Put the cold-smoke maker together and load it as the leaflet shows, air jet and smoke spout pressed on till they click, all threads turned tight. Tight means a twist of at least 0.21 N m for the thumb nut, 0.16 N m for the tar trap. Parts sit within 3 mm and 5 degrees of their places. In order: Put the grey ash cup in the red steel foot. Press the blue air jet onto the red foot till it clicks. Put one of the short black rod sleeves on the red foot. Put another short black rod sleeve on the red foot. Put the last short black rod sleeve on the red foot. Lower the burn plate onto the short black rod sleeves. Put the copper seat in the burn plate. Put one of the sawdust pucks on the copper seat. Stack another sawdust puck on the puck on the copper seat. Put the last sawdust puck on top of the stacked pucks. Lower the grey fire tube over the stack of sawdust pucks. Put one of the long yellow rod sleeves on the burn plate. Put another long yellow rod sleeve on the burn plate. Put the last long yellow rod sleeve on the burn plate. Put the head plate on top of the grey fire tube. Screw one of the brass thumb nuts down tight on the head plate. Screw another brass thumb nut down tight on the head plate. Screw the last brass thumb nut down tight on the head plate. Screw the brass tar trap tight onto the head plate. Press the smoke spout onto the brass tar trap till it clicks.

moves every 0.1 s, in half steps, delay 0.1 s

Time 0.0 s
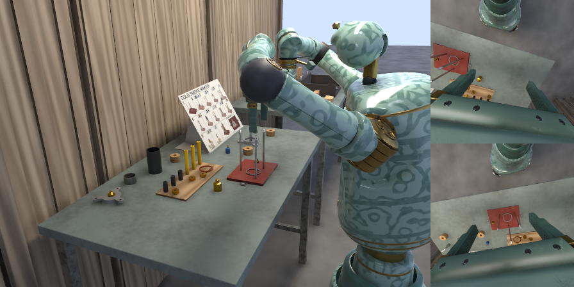C521 R564587575500600500462500408110e605550631 L530585514500600501463501407110e524537441

hold
R502494499 L502494499
R504480498e507480497 L504480498e516470497
R504466498501500502500e513462494 L504464498501500502500e526446495
R505454498e514452492 L505452498e526440495
R504448498e513448490 L504448498e525442498
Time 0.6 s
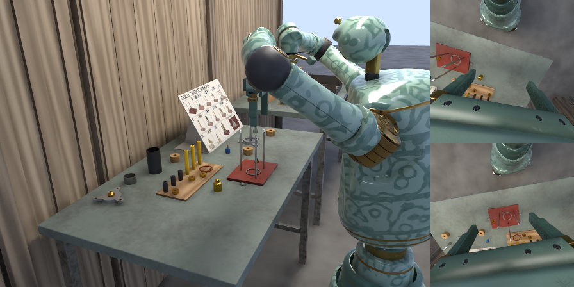C521 R564581575500600501462500407110e607546630 L531579513499600501463501407110e527531441

R500456500e511454491 L500458500e520450500
R498460501e510456493 L498460501e517454499
R500462500e510458493 L500462500e513458499
R502460499e510458493 L502460499e513458499
R500462500e508458494 L502462499e513458501
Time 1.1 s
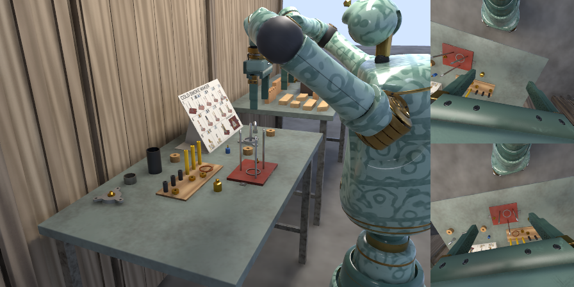C521 R564567575500600500462500407110e610530627 L531565513499600501463501407110e533514441

R498464501e508460494 L500464500e512458501
R498466501e508460494 L498468501e510460502
R500476500e507466497 L498476501e505466502
R500490500 L497490499499500498500e503482501
hold
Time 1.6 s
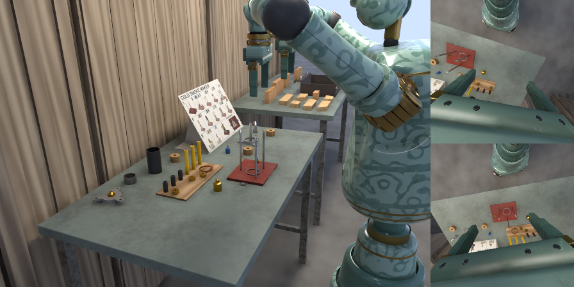C521 R564560575500600500462500407110e612521626 L531558514500600501463501407110e535505441

R498500501499500498500
hold
hold
L497504493499506498460
L486512482498516496460
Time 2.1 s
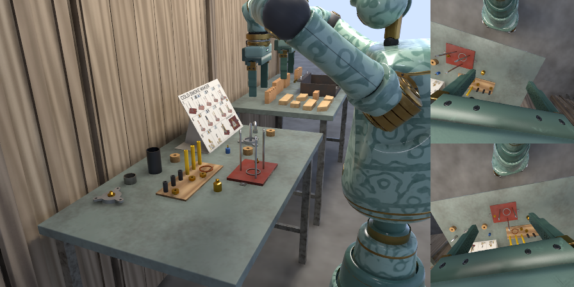C521 R564561575501600500462500407110e612521626 L530559513501600500461500408095e535506441

L471524469497528493472
L460532459493536490500
L456536454491542489500
L455538452491544489500
L455538452491542491500
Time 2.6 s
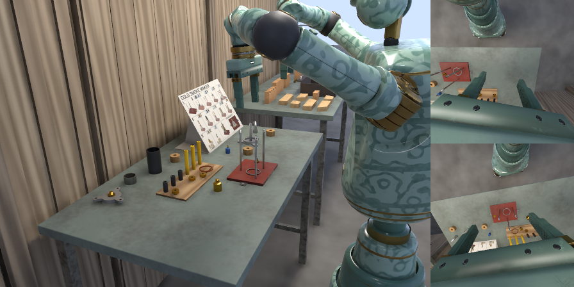C521 R563561575501600500462500407110e612521626 L520567503508599494435500424067e530514436

L454536450490542491500
L451536449488544492500
L452538451486544493500
L453536453487542495500
L450536452488542497500
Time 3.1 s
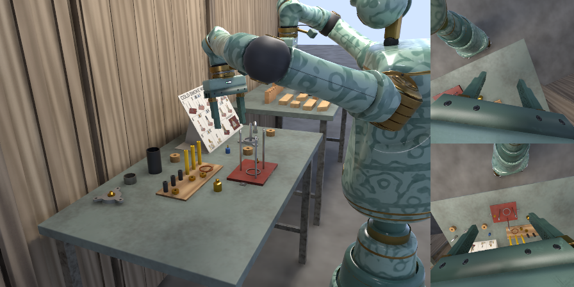C521 R563561575501600500462500407110e612521626 L507578490511597479410500457067e525525433

L449536450486544498500
L449538450486544498500
L450538452487542499500
L448540453486544502500
L448540453486544502500e497536484
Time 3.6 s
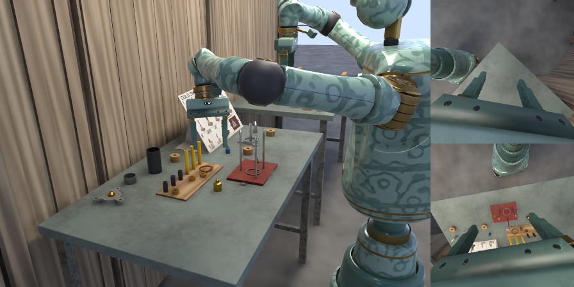C521 R563561575501600500462500407110e612521626 L491590475499593463400500501067e522538430

L448540453486544502500e498542481
L447540454486544504500
L445544454487544506500
L444544457488544507500
L446544456488544507500
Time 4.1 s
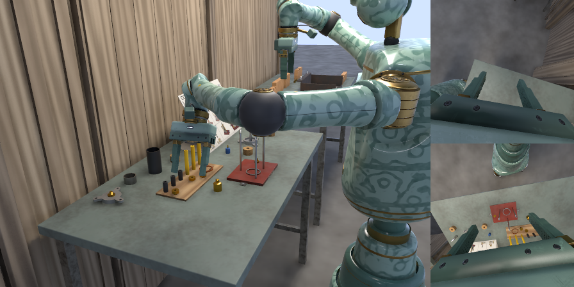C521 R563561575501600500462500407110e612521626 L477601463482588455408500538067e522549425

L446542456489544509500
L446542458490544511500
L445544459491544510500
L444544462491544510500
L444542462492544512500
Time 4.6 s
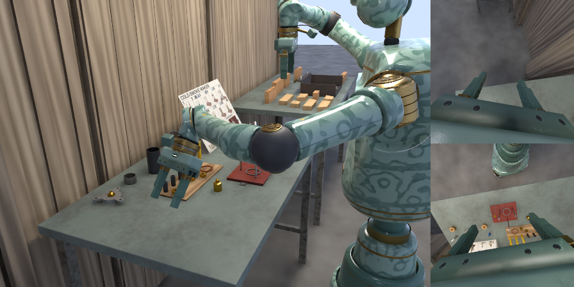C521 R563561575501600500462500407110e612521626 L460614449456580459434501575067e528566413

L445544461495546513500
L446542463496546515500
L449538468496542515500
L461528476498532510500
L476518486501522506500
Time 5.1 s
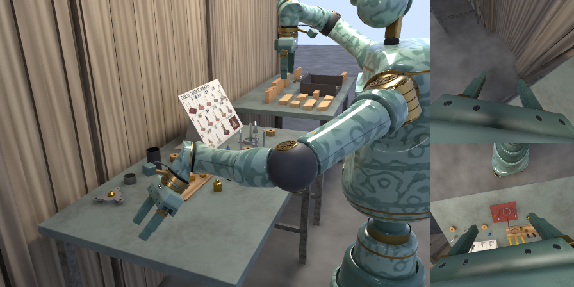C521 R563561575501600500462500407110e612521626 L447626439435572475466502594067e534570404

L489508496502512505500
L496500500
hold
L501498502500500500500
hold
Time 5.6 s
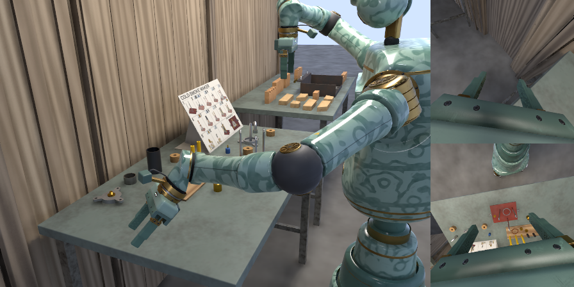C521 R563561575501600500462500407110e612521626 L445627439432571479471500596067e535570403

hold
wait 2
B501499498
B503498494
B507495488
B511492481
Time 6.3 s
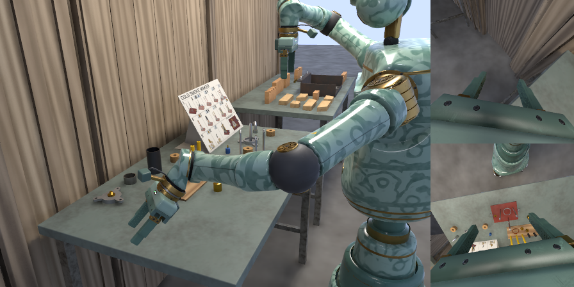C521 R564560577501600500460500408110e613521628 L443627443432571481473500596067e532570407

B514489475
B517487470
B520485465
B522483461
R501500502 B523482458
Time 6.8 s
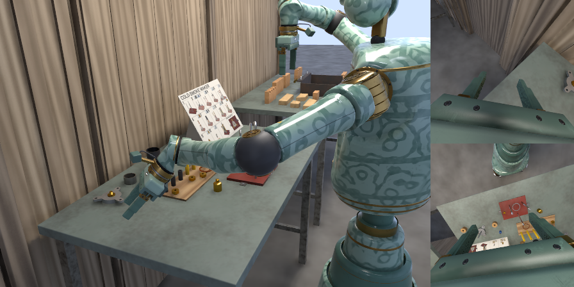C521 R568560596501600500449500414110e623521640 L432627478430571489485500599067e516570430

B524481456
B525480455
B526480455
B525481456
B523482458
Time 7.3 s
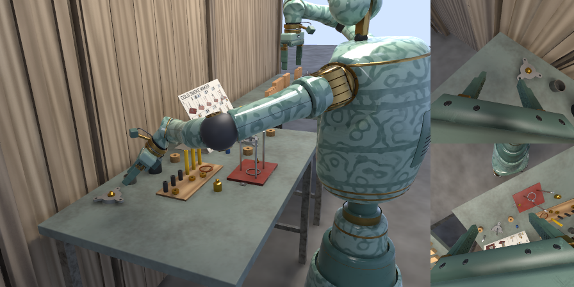C521 R577561622501600500435500424110e639521655 L423627529429571501502500600067e497570467

L501498497 B522483460
B520484464
B518486468
B515489474
B512491479
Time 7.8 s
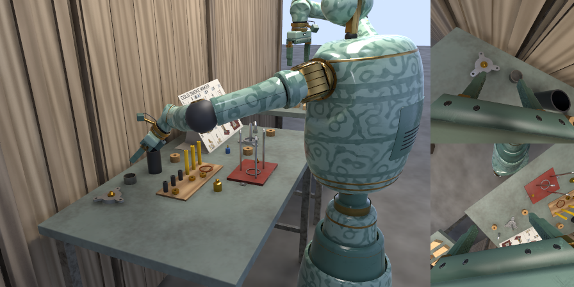C521 R588561640501600500426500433110e654521665 L422627568430571510515500599067e488570497

B508494486
B504497492
hold
hold
hold
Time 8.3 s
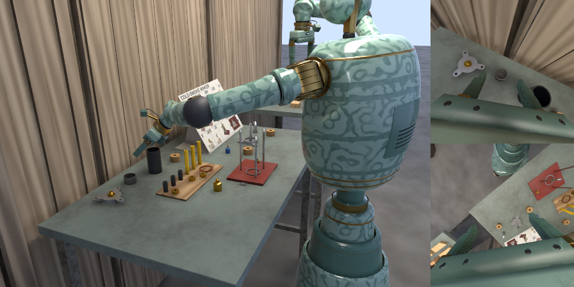C521 R590561643501600500424500435110e657521667 L423627576430571512518500598067e486570504

hold
hold
hold
hold
L500516500
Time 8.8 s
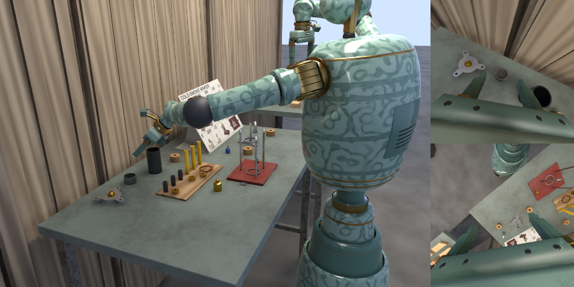C521 R590561643501600500424500435110e657521667 L423627576430571512518500598067e486570503

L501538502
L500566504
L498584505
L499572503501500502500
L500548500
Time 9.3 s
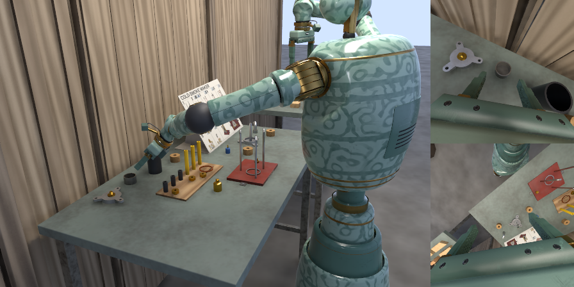C521 R590561643501600500424500435110e657521667 L422642577430571512518500598067e487576508

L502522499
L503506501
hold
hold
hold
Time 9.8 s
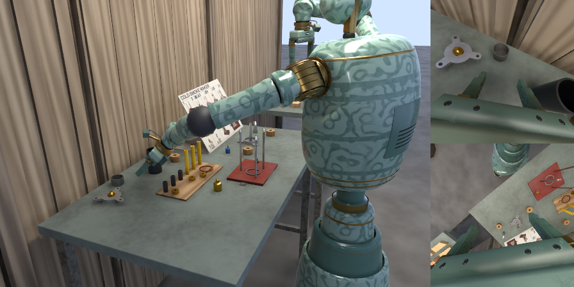C521 R590561643501600500424500435110e657521667 L422647577430570513518500598067e488579510

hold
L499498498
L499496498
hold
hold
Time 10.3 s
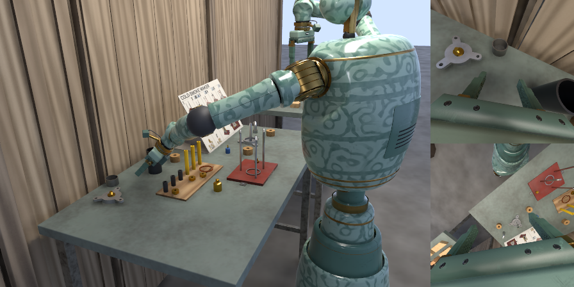C521 R590561643501600500424500435110e657521667 L422647577430570513518500598067e488579510

hold
L499498483500498500500
L494498461500494500500
L487494431500488500500
L484490404500484500500
L481488393500482500500
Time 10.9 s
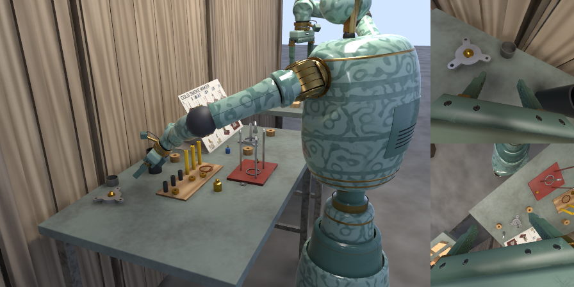C521 R590561643501600500424500435110e657521667 L420646566429570508511500599067e489576500

L481486393500480500500
L481486393500480500500
L480486391500482500500
L482488390500482500500
L482490390500480500500
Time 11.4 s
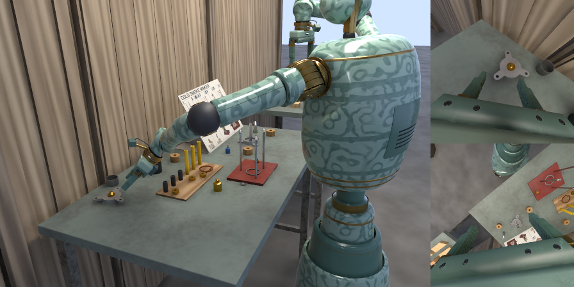C521 R590561643501600500424500435110e657521667 L415642535429570495493500600067e492569485

L482490394500480500500
L484492400500482500500
L488494422500486500500
L493496450497490499500
L496498476
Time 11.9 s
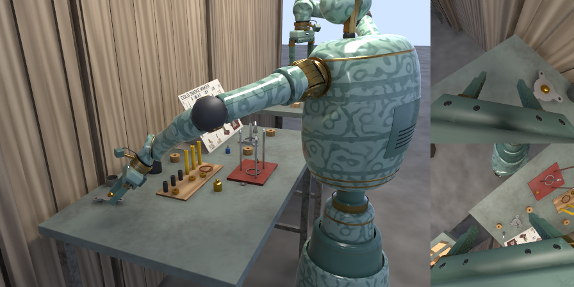C521 R590560643501600500424500435110e657521667 L411641510431570484477499597067e495564477

hold
hold
hold
hold
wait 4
B499501496
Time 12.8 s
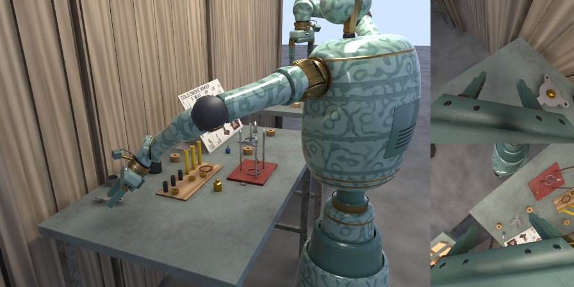C521 R590561643501600500424500435110e657521667 L410641508431570483476501597067e495564477

B497505485
B494510470
B490515455
B488519443
B487522435
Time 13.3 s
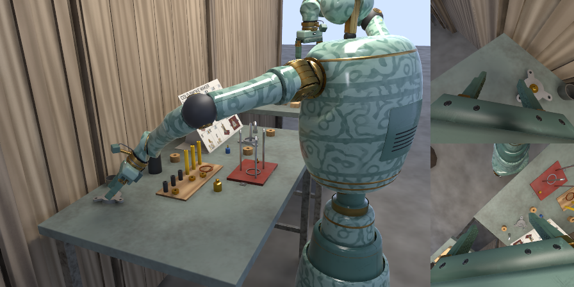C521 R601561639501600500416500446110e670521653 L405640529429570492489501599067e485564487

B486523432
B487523434
B488521439
B489518447
B491513460
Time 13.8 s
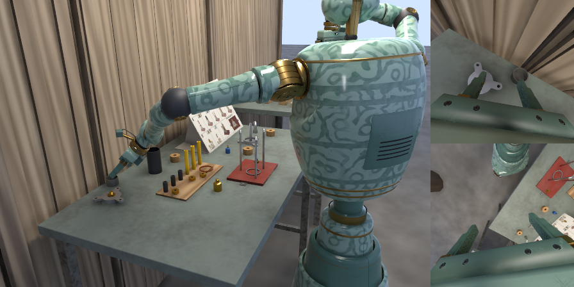C521 R619560627500600500405500467110e689521624 L402641567430570509513501599067e469564508

B494509474
B498504489
hold
hold
hold
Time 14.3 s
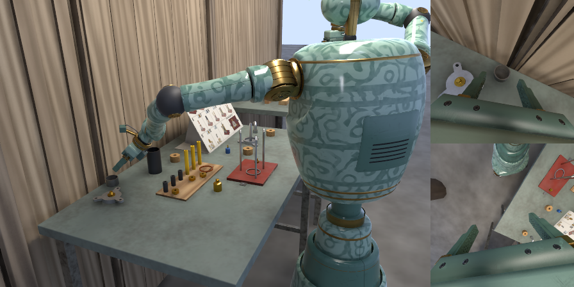C521 R622561625500600500404500472110e692521618 L402641575430570512518501598067e467564512

hold
hold
hold
hold
hold
L502512499
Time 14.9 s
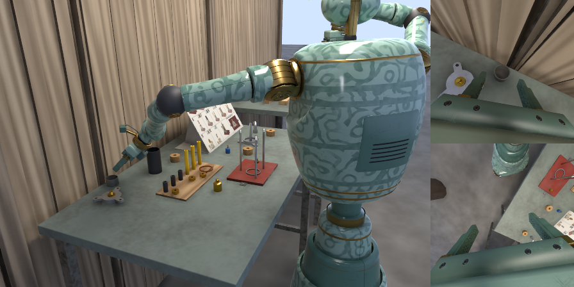C521 R622561625500600500404500472110e692521618 L402641575430570513518501598067e467564512

L501528502
L487540506
L473548508
L464542507
L460534509
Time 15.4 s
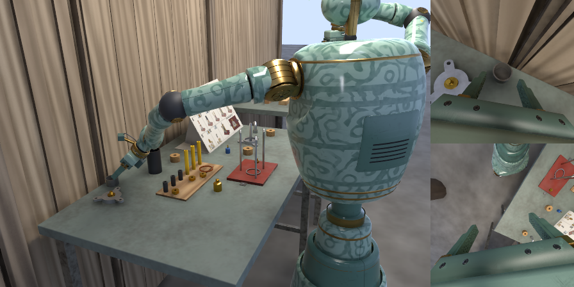C521 R622561624500600500404500472110e692521618 L397651577430570512518501598067e468571519

L468524506
L477516503
hold
L498500501
hold
